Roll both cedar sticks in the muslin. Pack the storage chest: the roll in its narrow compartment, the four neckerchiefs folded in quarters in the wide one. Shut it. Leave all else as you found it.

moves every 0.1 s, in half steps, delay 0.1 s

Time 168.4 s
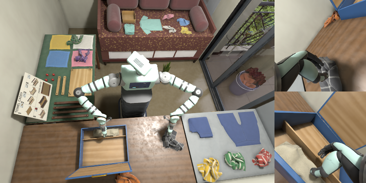C563 R457868325499600506514506401042t513512604i518567605m504567605e402797393 L605861330501600509507491599022t513478604i518443605m504443605e655782396

R526446499
R540456498
R552466497500502500500
R560474497500504500500
R564476498
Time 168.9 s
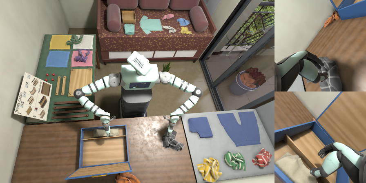C563 R468857324499600506512507401042t513512604i518567605m504567605e405797386 L605861330501600509507491599022t513478604i518443605m504443605e655782396

R562476497500502500500
R552478499
R542482500500502500500
R530488502
R518490501
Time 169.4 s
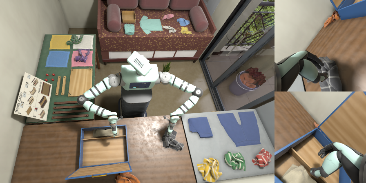C563 R481853323499600507510507401042t513512604i518567605m504567605e411800377 L605861330501600509507491599022t513478604i518443605m504443605e655782396

R508494500
hold
hold
R512496503500496498500 L506500502500506500500t500503500i500498500m500498500
R524496503498490498500t500504500i500497500m500499500 L514504503498514500500
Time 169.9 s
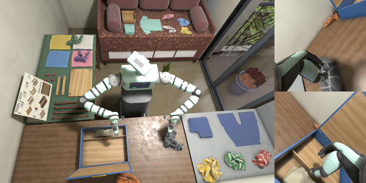C563 R483852323499600507511507401042t513512604i518567605m504567605e413801375 L605861331501600509508491599022t513478604i518443605m504443605e655782396

R538496502498484500500t500501500i500499500 L522508503498522502500
R548496503498480500500t500504500i500497500m500498500 L528510506498526502500
R552496503498478498500t500499500i500501500m499500500 L530510506498530502500
R550496503498478498500i500501500 L530510504498530502500
R550496501498480500500m500501500 L528510504498530502500
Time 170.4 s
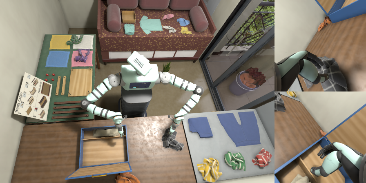C563 R495852323499600505528505404039t513514604i518565605m503566605e418804370 L612864331501600507531493595027t513480604i518441605m504441605e657782401

R550496503498480498500 L528510506498530502500
R550496503496478498500 L530510504496530502500
R550496503496478498500 L530510504496530500500
R550496503498478498500 L530510504498530500500
R550494503498478498500 L530510506498530502500
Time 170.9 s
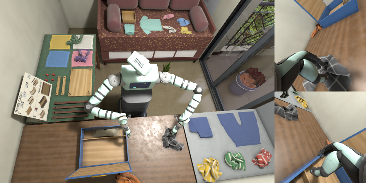C563 R511852323499600503549503413041t513513604i518566605m504566605e428809363 L621868331502600504559496581027t513480604i518441605m504441605e659783404

R550494503498478498500 L528510506498530502500
R550496503498478498500 L528510506498530502500
R550496503498480500500 L528510504496530502500
R550496503498480500500 L526512503496530500500
R548496501496478498500 L524514503498530500500
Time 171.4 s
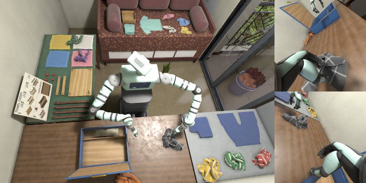C563 R524851323499600501564502423041t513513604i518566605m504566605e435811358 L628872332501600501578499563027t513481604i518441605m504441605e660790406

R546498501496476498500 L520516503498528502500
R546502501498474498500 L514524503498520502500
R544502500500472498500 L506530502498514500500
R542502500500470498500 L504534502498514500500e491544489
R542504500500470500500 L502536502500514500500e488550493
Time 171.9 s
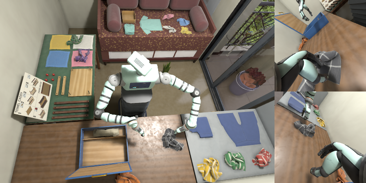C563 R537852323500600500581500442041t513513604i518566605m504566605e445813354 L633879332499600499589501545027t513481604i518441605m504441605e659799404

R536504500500476500500 L500530504500510500500e488542491
R526500499500482498500 L500522502500508500500e488530493
R516500501498486498500 L500514502498506500500e490524493
R510500503498492500500 L498508502e494518498
R504498502500496500500 L498502504500502500500
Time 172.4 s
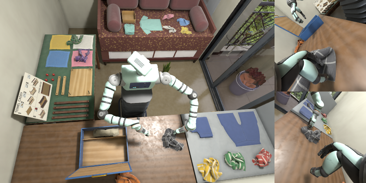C563 R546853322500600499591500458041t513513604i518566605m504566605e453814352 L634887332498600499593502538027t513481604i518441605m504441605e656809403

hold
hold
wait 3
R494498502
hold
hold
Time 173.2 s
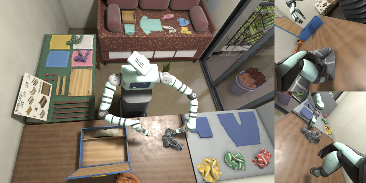C563 R546854322500600500591500459041t513513604i518566605m504566605e454814352 L634887333498600499593502537027t513481604i518441605m504441605e656810403

hold
L498498502
L498504502
L498508502
L498508502
L498506502
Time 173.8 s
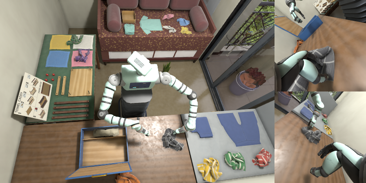C563 R546854322500600500591500459041t513513604i518566605m504566605e454814352 L634888333498600499593502537027t513481604i518441605m504441605e656811403

L498508502
L498508502
L498508502
L500506502
L498504502
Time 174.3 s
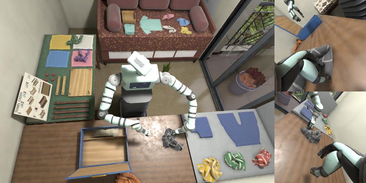C563 R546854322500600500591500459041t513513604i518566605m504566605e454814352 L634892332498600499593502537027t513481604i518441605m504441605e654813402

hold
L498498502
hold
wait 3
L498498502
hold
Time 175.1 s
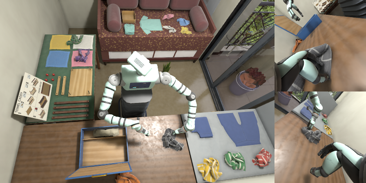C563 R546854322500600500591500459041t513513604i518566605m504566605e454814352 L634893332498600499593502537027t513481604i518441605m504441605e654814402

hold
hold
L498498502
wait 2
Lt500499500i500502500m500501500
L496496502t500496500i500506500m500505500
L494496502
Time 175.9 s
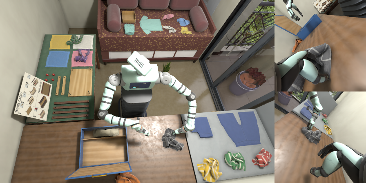C563 R546854322500600500591500459041t513513604i518566605m504566605e454814352 L633893332498600499593502537024t513479604i518443606m504443605e654814402

L494496500t500496500i500506500m500505500
L494496500t500496500i500506500m500505500
L492496500i500506500m500505500
L492496500t500497500i500506500m500505500
L492496500t500497500i500506500m500505500
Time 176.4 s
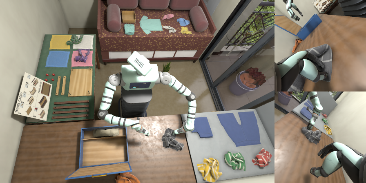C563 R546854322500600500591500459041t513513604i518566605m504566605e454814352 L632893332498600499593502537011t513474604i518452606m504450605e654814402

L492496500t500496500i500507499m500505500
L494496500t499496500i500507498m500505500
L494496500t499496500i500506498m500505500
L492498502t500496500m500505500
L492498502t500496500m500505500
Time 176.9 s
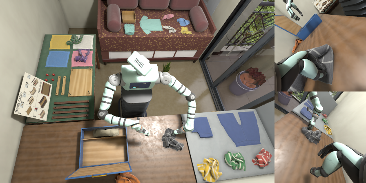C563 R546854322500600500591500459041t513513604i518566605m504566605e454814352 L631893331498600499593502537000t512470604i518460604m504457605e654814401

L494498500t500495500m500504500
L496500500t500494500
L498500502t500493500
Lt500492499i499498500
Lt501492498i499500500m500502499
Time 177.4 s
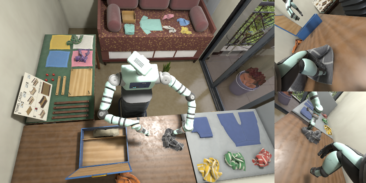C563 R545854322500600500591500459041t513513604i518566605m504566605e454814352 L630893331498600499593502537000t512467606i519459605m503461606e653815401

Lt501488495i499505498m500504497
Lt502482493i499512495m501506496
Lt502481493i498513495
hold
Li495509496
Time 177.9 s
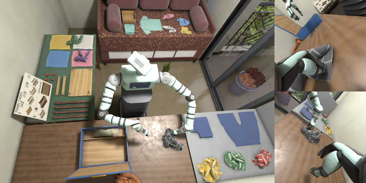C563 R546854322500600500591500459041t513513604i518566605m504566605e454814352 L630894331498600499593502537000t514461604i522461605m505462605e653815401

Lt501484493
Lt501485493
Lt500494497i497503498m499499499
L500496504t499510500i499491501m498486501
L500492504t500518500i500486500m500478502
L502490502i499483500m499483502
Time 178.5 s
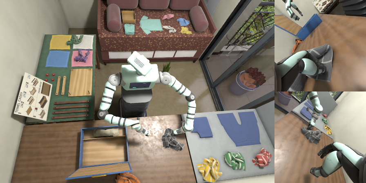C563 R546854322500600500591500459041t513513604i518566605m504566605e454814352 L630893331498600499593502537000t512463604i518456606m504457604e654814401

L502488502t500514500i499486500m500488500
L502488504i499492499
L502492504
L502494504m500499500
L502494504i500499500
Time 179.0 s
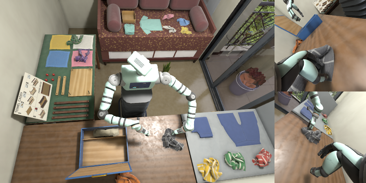C563 R546854322500600500591500459041t513513604i518566605m504566605e454814352 L631892332498600499593502537027t513480604i518441605m504440605e654813402

L502494504
L502496504
hold
hold
hold
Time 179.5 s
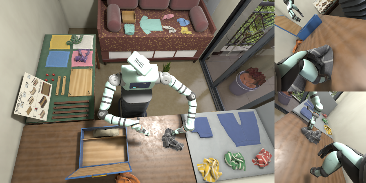C563 R546854322500600500591500459041t513513604i518566605m504566605e454814352 L632892332498600499593502537029t512481604i518440605m504440605e655813402

L498500500
L498504500
L498506502
L500504502
hold
L498498502
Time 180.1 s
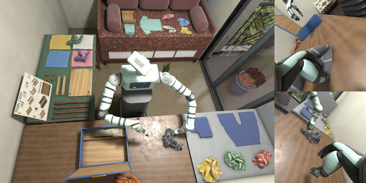C563 R546854322500600500591500459041t513513604i518566605m504566605e454814352 L632893332498600499593502537029t512481604i518440605m504440605e654815402

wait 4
L498500502
Lt501501501
hold
hold
L498500502
hold
hold
L498500502t500494500i500505500m500505500
L496500502
L494500500t500493500i500505500m500505500
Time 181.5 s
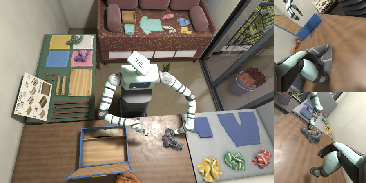C563 R546854322500600500591500459041t513513604i518566605m504566605e454814352 L632893332498600499593502537028t513481605i518441605m504441605e654815402

L492500500t500494499i500505500m500505500
Lt500494499i500505500m500505500
L492500502t500494500i500505500m500506500
L492500500i500505500m500506500
L494500500t500496500i500505500m500506500
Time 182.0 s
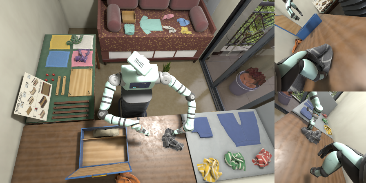C563 R546854322500600500591500459041t513513604i518566605m504566605e454814352 L631893331498600499593502537011t512473604i518449605m504449606e654815401

L494502502t500494500i500505500m500506500
L492502502t500494500i500506500m500506500
L492500502t500494500i500506500m500506500
L492502500500500500500t500493499i500507498m500506499
Lt501492498i500505499m500503499
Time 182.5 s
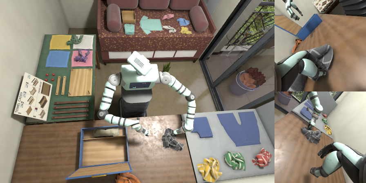C563 R545854322500600500591500459041t513513604i518566605m504566605e454814352 L630893331498600499593502537000t512468606i518456606m504458606e653815401

L496502502t502485495i499508497m500504497
Lt502479492i498512495m500506496
Lt502477491i498513494m501507496
hold
hold
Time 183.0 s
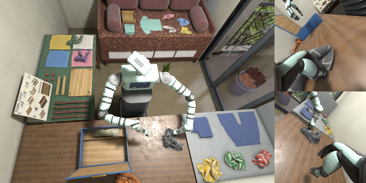C563 R545854322500600500591500459041t513513604i518566605m504566605e454814352 L629893331498600499593502537000t512468606i518459605m504460605e653815401

hold
hold
L500486504m499506497
L498468504
L496448500500496500500
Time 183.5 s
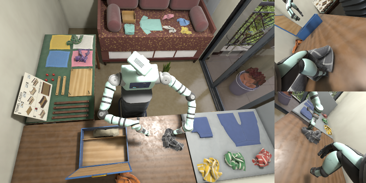C563 R546854322500600500591500459041t513513604i518566605m504566605e454814352 L629891331498600499593502537000t511468606i518462604m504460605e654814401

L494434498500494500500t504476492m501506497
L490428495500492500500
L488428493502490500500
L488430493502490500500
L490430493500490500500e508456502
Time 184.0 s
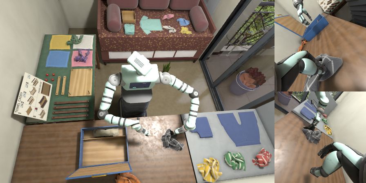C563 R545854322500600500591500459041t513513604i518566605m504566605e454814352 L628874329499600500590501544000t510464605i518464603m504459606e658804404

L490428493500490500500
L488428493500488500500t504479492i498508496m501509496
L488430493502488498500
L488430495502490500500i498508496
L488430495500488500500
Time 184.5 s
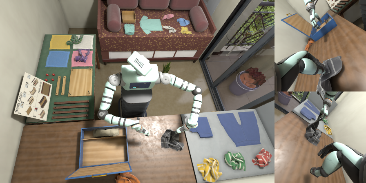C563 R546854322500600500591500459041t513513604i518566605m504566605e454814352 L625855327500600500585500553000t512464606i519463604m507459607e660792406

L486430495498486502500
L486430495496484504500
L486428497496484504500
L486428499496484502500
L484430497496482502500
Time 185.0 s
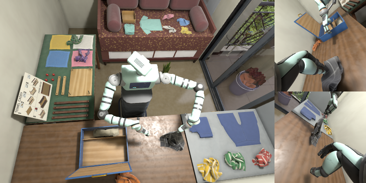C563 R546854322500600500591500459041t513513604i518566605m504566605e454814352 L622836325498600497576503565000t512465606i518462604m507459607e661783409

L484430497496482504500e498470508
L486430497496482504500e498470508
L486430497498482504500e496472504
L486428497496484504500e496474504
L484430499496484504500e496480502
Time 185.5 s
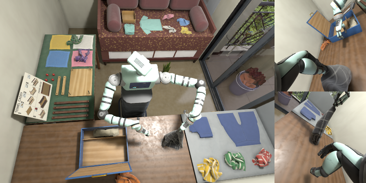C563 R546854322500600500591500459041t513513604i518566605m504566605e454814352 L618816324496600493562508578000t512465606i518462604m507459607e660773413

L484430499496482502500e496484500
R498496502 L486430497496482502500
L484430497496484504500
L484430497496484504500
L486428497496482502500
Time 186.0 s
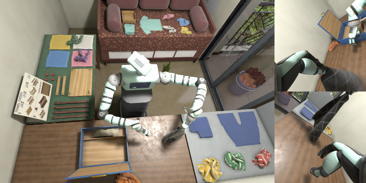C563 R546854322500600500591500459041t513513604i518566605m504566605e454814352 L615799323495599489550512586000t512465606i518463604m507458607e659769413

L486428499496482502500
L484432499496484504500
L486442499496486504500
L488454499498488502500
L492466500498492500500
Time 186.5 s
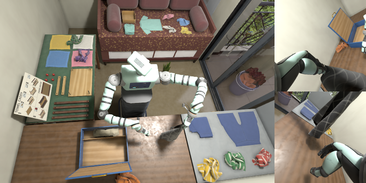C563 R546854322500600500591500459041t513513604i518566605m504566605e454814352 L612782321494599485536516592000t512464605i518463604m507458608e657764411

L494476500498494500500
hold
hold
hold
hold
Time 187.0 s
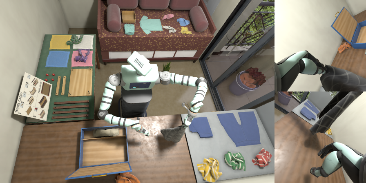C563 R546854322500600500591500459041t513513604i518566605m504566605e454814352 L611778321494598484532517593000t511464605i518463604m507458608e656763410

hold
hold
hold
hold
hold
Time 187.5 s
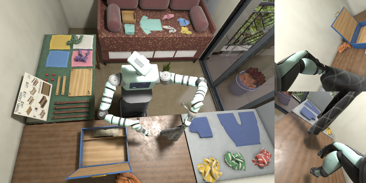C563 R546854322500600500591500459041t513513604i518566605m504566605e454814352 L611778321494598484532517593000t511464605i518463604m507458608e656763410

hold
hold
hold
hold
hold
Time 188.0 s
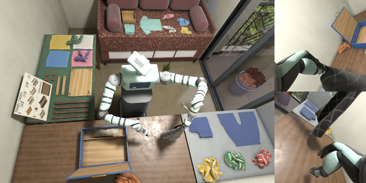C563 R546854322500600500591500459041t513513604i518566605m504566605e454814352 L611778321494598484532517593000t511464605i518463604m507458608e656763410

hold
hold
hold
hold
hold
